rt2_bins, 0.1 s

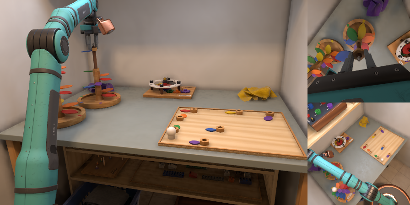R 865 127 325, 1 2 -100, 85 -53 0, 32. Base. Camera -456 -512 456, 93 22 -31, 21 -98 -4

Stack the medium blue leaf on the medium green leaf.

0 127 128 122 143 118 128 186 128 128 128
